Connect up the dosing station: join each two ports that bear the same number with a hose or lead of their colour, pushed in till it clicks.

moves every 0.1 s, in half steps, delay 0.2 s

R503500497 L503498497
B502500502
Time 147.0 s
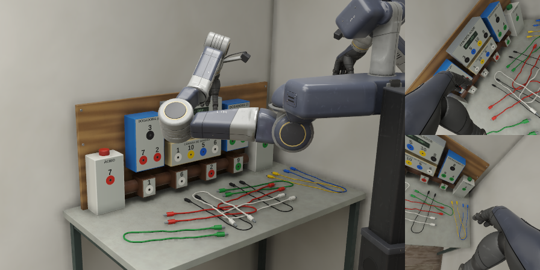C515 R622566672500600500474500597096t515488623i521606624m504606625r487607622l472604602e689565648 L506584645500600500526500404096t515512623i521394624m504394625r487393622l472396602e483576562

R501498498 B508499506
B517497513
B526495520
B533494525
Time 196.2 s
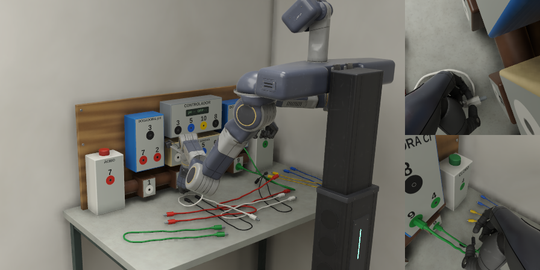C515 R559641752462592513566516574013t517527606i517567608m506543574r490540566l479539559e635596740 L489683723535563570545424546001t517464605i518440608m506455562r490458556l478458551e501640624

R503462484502496507500 L501498496
R504434474504492511500
R505408467504490517500e520448504
R504386461503488521500e530402505
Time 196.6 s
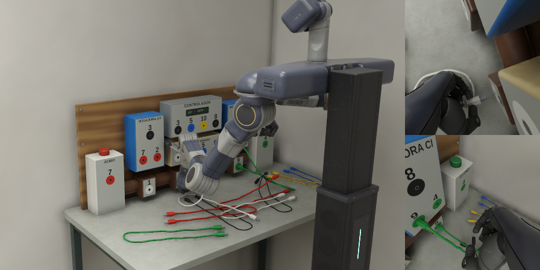C515 R559635750459590513563518575013t517527606i517567608m506543574r490540566l479539559e637594740 L489683723535563570545424546001t517464605i518440608m506455562r490458556l478458551e501640624

R502378457503486521500e533390499 Le499498502
R502384457502486520500e534394487
R503396460500488518500e529428485
R502424470500492513500e518466492
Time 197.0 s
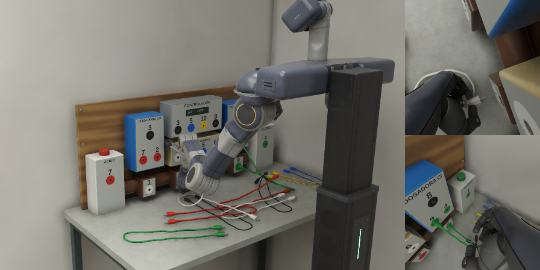C515 R559611742445583511553524581013t517527606i517567608m506543574r490540566l479539559e644573740 L489683723535563570545423546001t517464605i518440608m506455562r490458556l478458551e501640624

R501452483499496507500
R499476492499498504500
R500492497
hold
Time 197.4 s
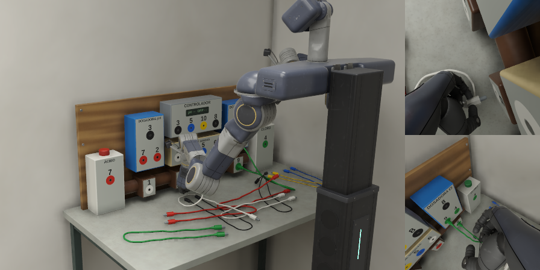C515 R559596736438578508547529584013t517527606i517567608m506543574r490540566l479539559e646567739 L489683723535563570545423546001t517464605i518440608m506455562r490458556l478458551e501640624

hold
hold
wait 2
R498498496 Lt503474480r500499500
hold
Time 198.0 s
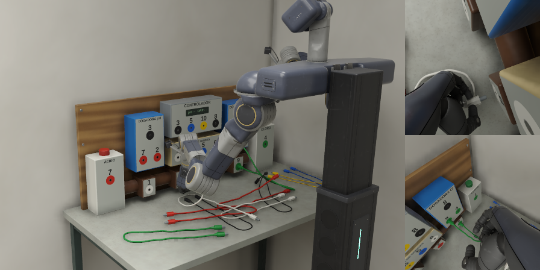C515 R559596736437578508546529584013t517527606i517567608m506543574r490540566l479539559e646568739 L489683723535563570545424546001t518464605i518440608m506455562r490458556l478458551e501640624

hold
hold
L497498503505496504500
L495498506509492508500
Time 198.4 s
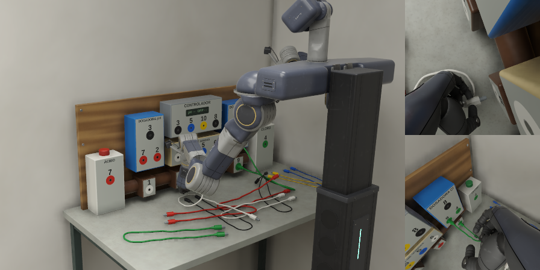C515 R559596736437578508546529584013t517527606i517567608m506543574r490540566l479539559e646568739 L489683723535563570545424546001t517464605i518440608m506455562r490457556l478458551e501640624

L494498508511490509500
L494498508511490509500
L495498506
L495498503503498503500
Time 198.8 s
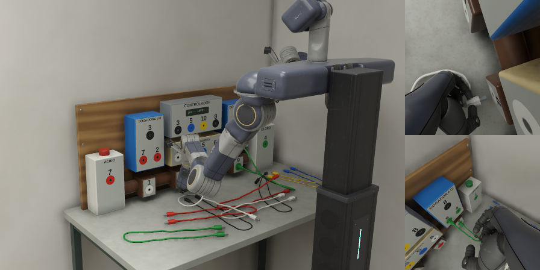C515 R559596736437578508546529584013t517527606i517567608m506543574r490540566l479539559e646568739 L487683725528560575547423544001t517464605i518440608m506455562r490457556l478458551e503642622

L495498503
L496500502
L496498505
L496498505
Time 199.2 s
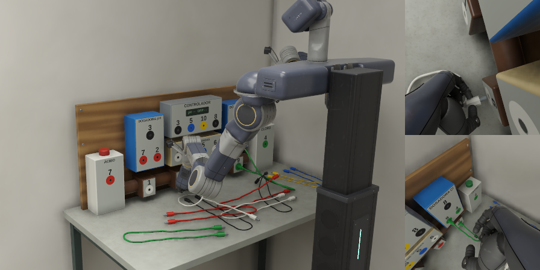C515 R559596736437578508546529584013t517527606i517567608m506543574r490540566l479539559e646568739 L486683726525559577547423543001t517464605i518440608m506455562r490457556l478458551e503642623

L496498505
L495498506
L494498508
L492496509
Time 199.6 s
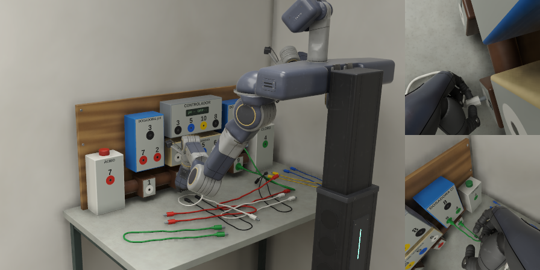C515 R559596736437578508546529584013t517527606i517567608m506543574r490540566l479539559e646568739 L485683727525559577547423543001t517464605i518440608m506455562r490457556l478458551e502641624

R501500498
hold
hold
hold
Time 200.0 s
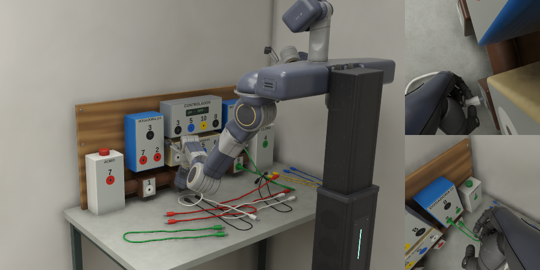C515 R559596736437578508546529584013t517527606i517567608m506543574r490540566l479539559e646568739 L485683728525559577547423544001t516464605i518440608m506455562r490457556l478458551e502640625

L492494509500500500500
L490494515
L489492517500498500500
L489492517501498498500
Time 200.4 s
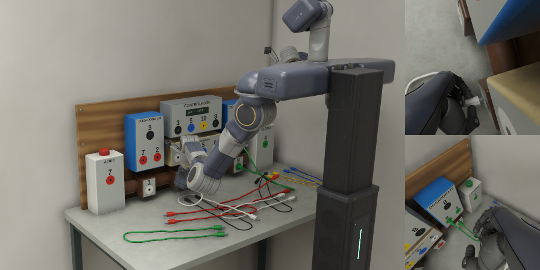C515 R559596736437578508546529584013t517527606i517567608m506543574r490540566l479539559e646568739 L484683728525559576546423544001t515463605i518440608m506455562r490457556l478458551e501640626

L486490520501498498500
L485490524500498500500
L484490525
L484488525500500500500
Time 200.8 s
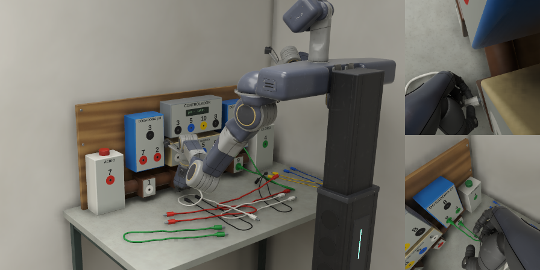C515 R559595736437578508546529584013t517527606i517567608m506543574r490540566l479539559e646568739 L484683729525560576544423547000t513462604i518439608m506455562r490457556l478458551e501638629

hold
Lt510476483
L489490517
hold
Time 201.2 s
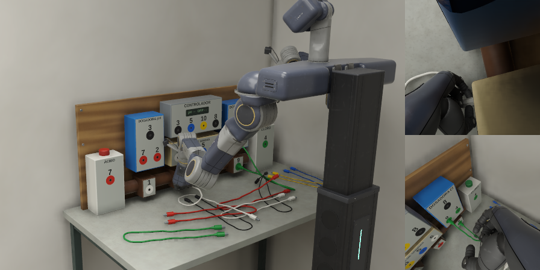C515 R559595736437578508546529584013t517527606i517567608m506543574r490540566l479539559e646568739 L483683731525561575543424548000t511462603i518438607m506455562r490457556l478458551e500637631

hold
L490488515
L491488513
L489488517
L486488520
L483486520
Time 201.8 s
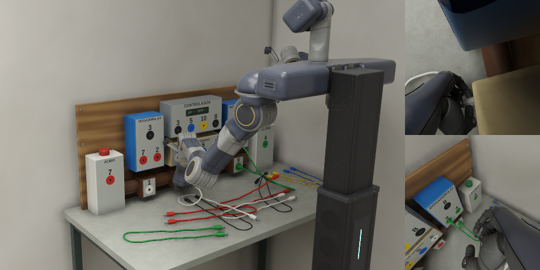C515 R559596736437578508546529584013t517527606i517567608m506543574r490540566l479539559e646568739 L483683731525561575543424548000t511462603i518438607m506455562r490457556l478458551e500637631

hold
L483488520
L482490518
L483492520
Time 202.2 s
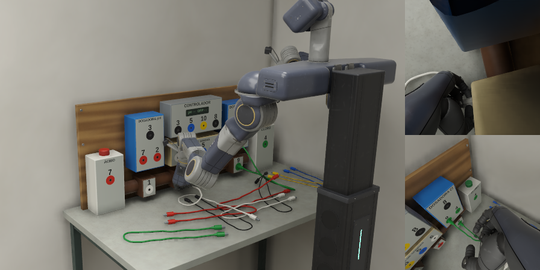C515 R559595736437578508546529584013t517527606i517567608m506543574r490540566l479539559e646568739 L483683731525561575542424549000t511461603i518438608m506455562r490457556l478458551e500637631

L485492521
L492492519
L493490520
L492488519
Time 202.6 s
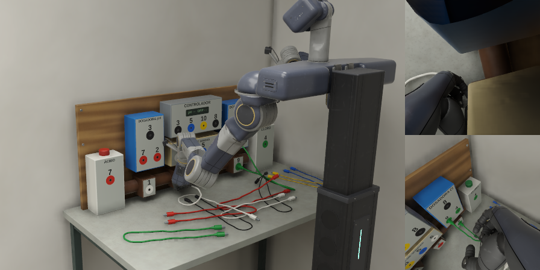C515 R559595736437578508546529584013t517527606i517567608m506543574r490540566l479539559e646568739 L482683731525561575543424548000t511462603i518438608m506455562r490457556l478458551e500636631

L490486521
L489488519
hold
L487490518
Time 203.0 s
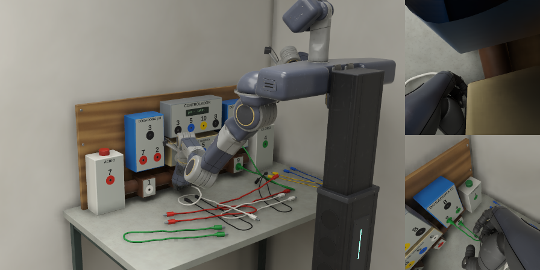C515 R559596736437578508546529584013t517527606i517567608m506543574r490540566l479539559e646568739 L482683731525561575543424548000t511462603i518438608m506455562r490457556l478458551e500636632

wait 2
L491490513t506487493i504518491
L495492509t500499500i500501500
L497492503t500501500i500499500
L503492497t500503500i500498500
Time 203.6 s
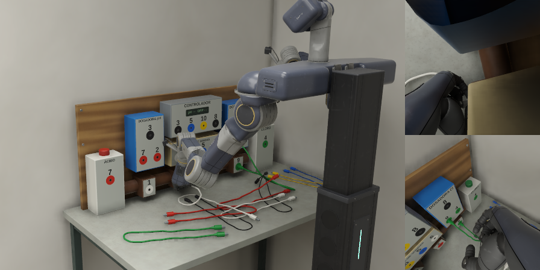C515 R559596736437578508546529584013t517527606i517567608m506543574r490540566l479539559e646568739 L482683731524561575543423548001t511462604i518438608m506455562r490457556l478458551e500637631

L508488491t500504500i500498499
L514480483t501508502i499497499m500501503r500501502l500501501e496504486
L525468471t504507503i500498499m500501507r500500504l501503503e501510477
L535458456t505505502m500501509r500501505l501502505e509516468
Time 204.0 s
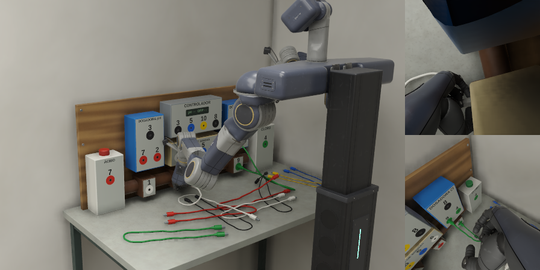C515 R559596737437578508546529584013t517527606i517567608m506543574r490540566l479539559e646568739 L483681730524560576544423547009t511467604i517431609m506455563r490457556l478459551e500638629

L548450444t505503501i501504498m500501507r500503505e517522462
L553450435i500503499m500500505r500503504l500500502e522526459
L554450431i500502500r500502503l500500502e527526460
L553452432r500500502
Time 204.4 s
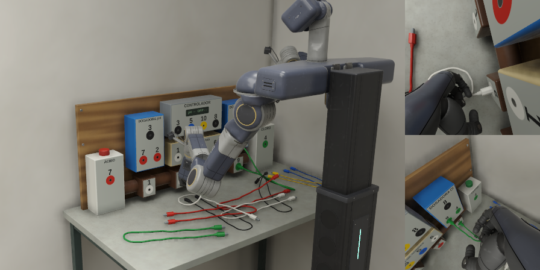C515 R559596736437578508546529584013t517527606i517567608m506543574r490540566l479539559e646568739 L492671719524560576544423547013t516473606i517432607m506457572r490460563l478461556e503643620

L542462444m500500501r500500502
L528474461l501500502
L515488479r500500502
hold
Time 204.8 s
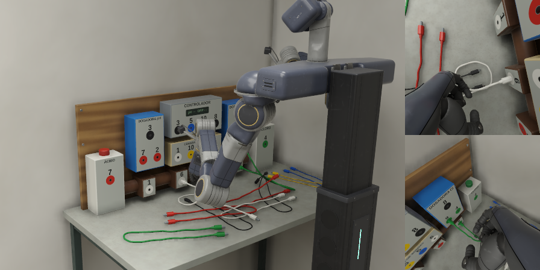C515 R559596736437578508546529584013t517527606i517567608m506543574r490540566l479539559e646568739 L501662707524560576544423547013t517473606i517433608m506457574r490460565l478461558e509647614

Ll500500501
hold
hold
Re492520506
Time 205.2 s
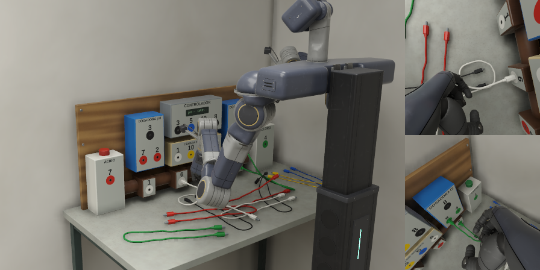C515 R559596736437578508546529584013t517527606i517567608m506543574r490540566l479539559e646568739 L501662707525560576544423547013t517473606i517433608m506457574r490460566l479461559e510647614

Re482540511
Re477544512
hold
hold
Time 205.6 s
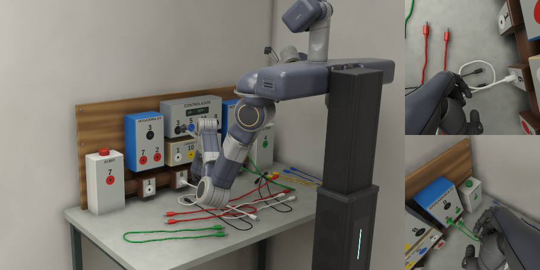C515 R559596736437578508546529584013t517527606i517567608m506543574r490540566l479539559e644572740 L501662707525560576544423547013t517473606i517433608m506457574r490460566l478461559e509647614

hold
hold
L501498498
hold
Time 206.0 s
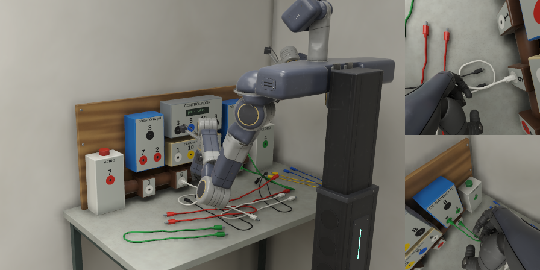C515 R559596736437578508546529584013t517527606i517567608m506543574r490540566l479539559e642575741 L501662707525560576544423547013t517473606i517433608m506457574r490460566l478461559e510647613

B500503504
B498510513
B496520527
B494530540
B493539551
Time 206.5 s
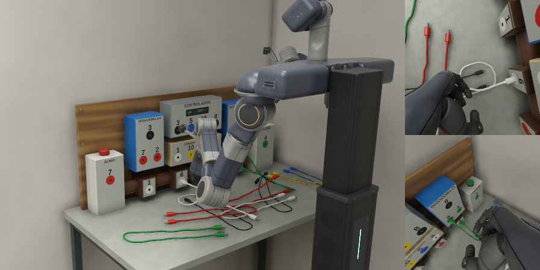C515 R555596734437577506544530585013t517527606i517567608m506543574r490540566l479539559e635575739 L498662703522561576543424548013t517473606i517433608m506457574r490460566l478461559e507647607

B491546560
B490550568
B488553572
B488555574
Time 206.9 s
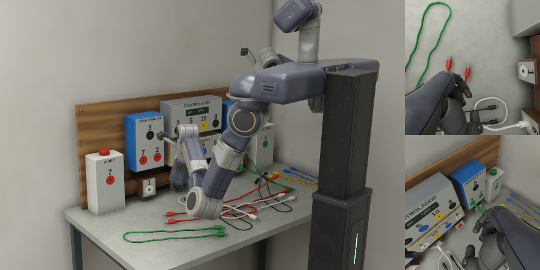C515 R524596711437578496530529591013t517527606i517567608m506543574r490540566l479539559e600574730 L473662671510560579534423555013t517473606i517433608m506457574r490460566l478461559e499647577

B488555574
B488552571
B489548565
B491543557
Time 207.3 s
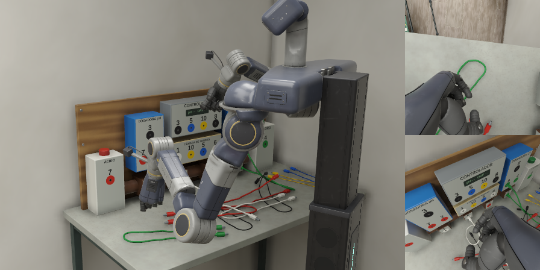C515 R492596674440578482509529595013t517527606i517567608m506543574r490540566l479539559e562575709 L451662624492560579521423561013t517473606i517433608m506457574r490460566l478461559e496647538

B493535548
B495527536
B497517523
B499507510
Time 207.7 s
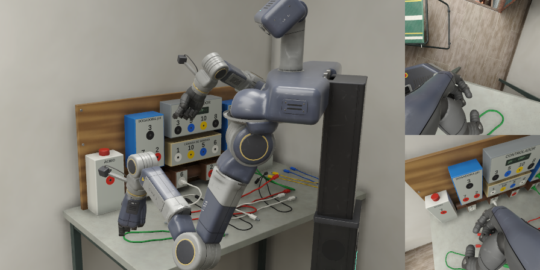C515 R472596641444578472493529596013t517527606i517567608m506543574r490540566l479539559e539575691 L440662586479560577510423563013t517473606i517433608m506457574r490460566l478461559e500647511

hold
hold
hold
hold
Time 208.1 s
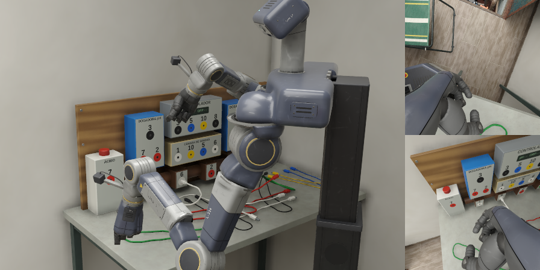C515 R471596637444578471490529595013t517527606i517567608m506543574r490540566l479539559e537575689 L440662580477560576509423563013t517473606i517433608m506457574r490460566l478461559e500647509

hold
hold
hold
hold
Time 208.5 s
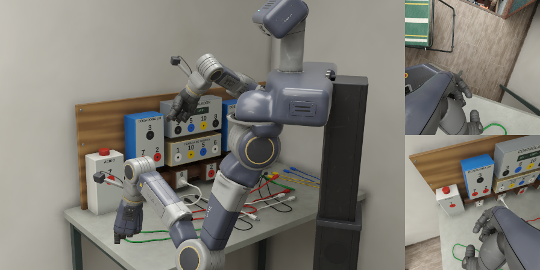C515 R470596637444578471490529595013t517527606i517567608m506543574r490540566l479539559e536575689 L440662580477560576509423563013t517473606i517433608m506457574r490460566l478461559e500647508

hold
R502512504500498500500e516496503
R502530513502496501500e535510511
R505554525503494503500e549536516
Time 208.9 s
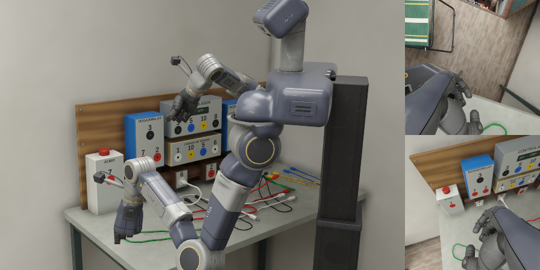C515 R470596637444578470490529595013t517527606i517567608m506543574r490540566l479539559e538574689 L440662580477560576509423564013t517473606i517433608m506457574r490460566l478461559e500647508

R506576536504492501500e564560515
R505592546504488501500e582568509 Le500498500
R504600551504488501500e597570504
R508604549506488502500e597564494
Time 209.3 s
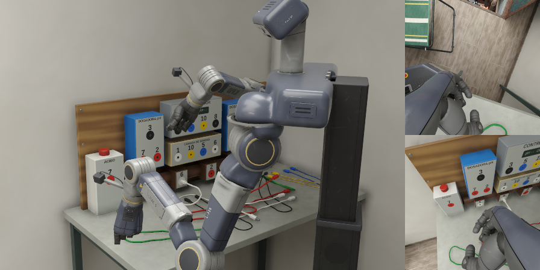C515 R471610644445578469485527595013t517527606i517567608m506543574r490540566l479539559e552585692 L440662580477560576509423564013t517473606i517433608m506457574r490460566l478461559e500647508

R508608546509488502500e585558486
R506608542510490501500e570552483
R506610539511492499500e551544480
R508612533514494499500e535542480
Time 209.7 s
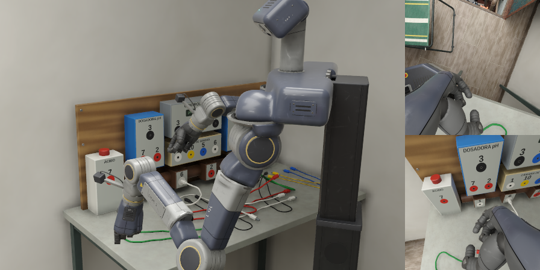C515 R472633655447579468475522594013t517527606i517567608m506543574r490540566l479539559e571598689 L440662580477560576509423564013t517473606i517433608m506457574r490460566l478461559e500647508

R511612528517496499500e524544478
R510612525520496498500e514546478
R510612522520496498500e510546477
R510602519517498499500e507546477
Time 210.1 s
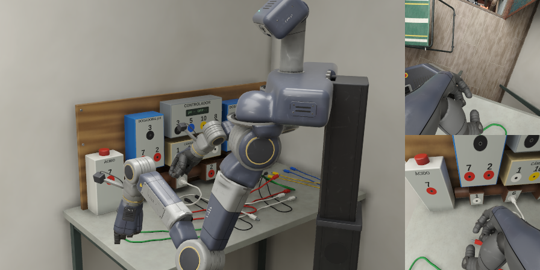C515 R473658662450582474471512595013t517527606i517567608m506543574r490540566l479539559e577608684 L440662580477560576509423564013t517473606i517433608m506457574r490460566l478461559e500647508

R508586518514498499500e503540479
R505560512508498499500
R505534507506500500500
R503514503
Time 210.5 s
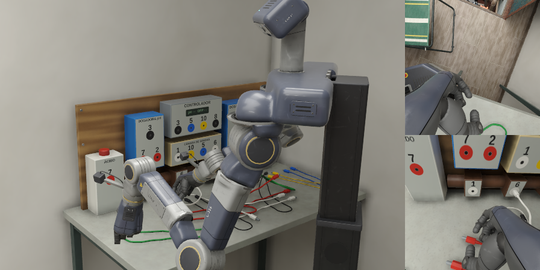C515 R475680667451585482469502595013t517527606i517567608m506543574r490540566l479539559e578616680 L440662580477560576509423564013t517473606i517433608m506457574r490460566l478461559e500647508

hold
hold
hold
hold
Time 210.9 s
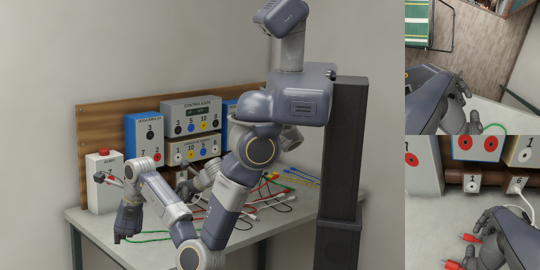C515 R475683668451586484469500595013t517527606i517567608m506543574r490540566l479539559e578617679 L440662580477560576509423564013t517473606i517433608m506457574r490460566l478461559e500647508

R499506504
R494518510
R489530517
R487538518500498500500e481510497
R490540512e483512496
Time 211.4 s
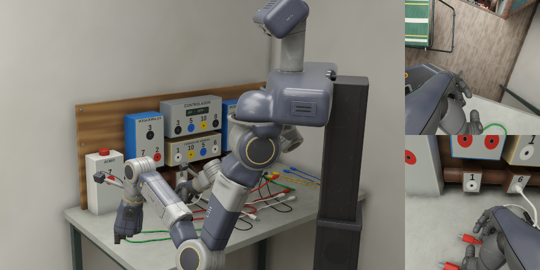C515 R474687670451586484469500595013t517527606i517567608m506543574r490540566l479539559e577619678 L440662580477560576509423564013t517473606i517433608m506457574r490460566l478461559e500647508

R495534506t500504500i500496500e488516492
R499524502t501505500i501495500e494514492
R502516501
Ri500495500
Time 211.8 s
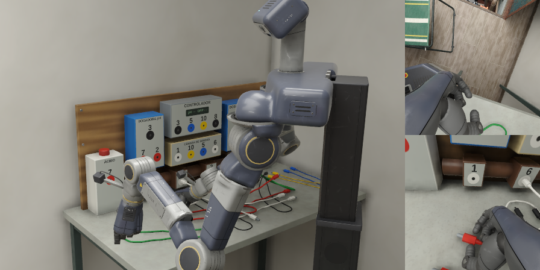C515 R472694672451586483468500595008t517530607i518564608m506543574r490540566l479539559e575621677 L440662580477560576509423564013t517473606i517433608m506457574r490460566l478461559e500647508

Rt499500500i500495500
Rt499496500i500495500
Rt500504497i501494497m500501500
Rt502518491i504484490m500500498r500500498l500501498
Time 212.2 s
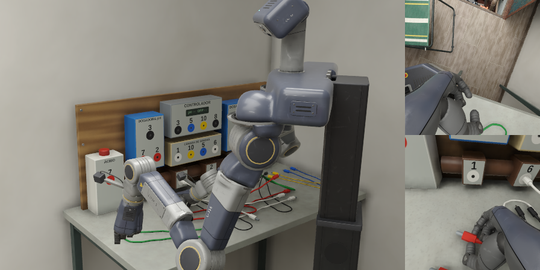C515 R472695673451586483468500595005t518531607i518559608m506543574r490540566l479539559e575622677 L440662580477560576509423564013t517473606i517433608m506457574r490460566l478461559e500647508

Rt504528483i506477482m500500497r500500497l501500497
Rt504530480i506475479m500500497l501500497
Ri506475480m500500497r500500497l501500498
Rt504527482i506476482m500500497r500500497l500500498
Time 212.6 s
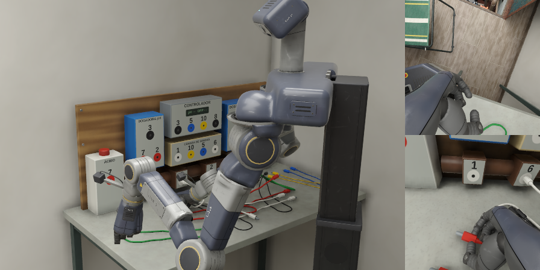C515 R472695673451586483468500595002t518534605i519558607m507543571r490540563l479539557e575622677 L440662580477560576509423564013t517473606i517433608m506457574r490460566l478461559e500647508

Rt503523485i505478485m500500497l500500498
Rt502519488i504481488m500500497r500500497l500500498
Rt501515492i503485492m500500497l500501498
Rt501513493i503486493m500500497r500501497l500501498
